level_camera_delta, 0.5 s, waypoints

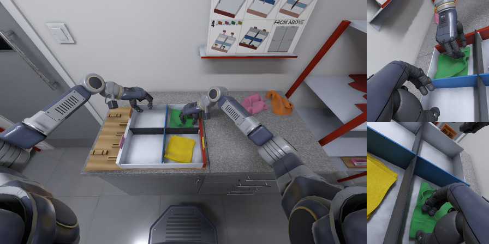R 31 581 452, 0 100 0, -97 0 25, 33, tips 15 23 124, 24 71 126, 7 71 125, -10 41 66, -21 39 59. L -186 476 457, 15 98 9, -84 18 -52, 28, tips 15 -25 124, 24 -68 125, 6 -69 125, -10 -41 66, -21 -39 59. Base. Head 0 52. Camera 634, 0 79 61, 100 0 0

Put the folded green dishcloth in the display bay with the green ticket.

R504506499500500500493t500503500i500495500m500496500r500500500l500500500 L500500500500500500501t500500500i500500500m500499499r500500500l500500499 B500500500
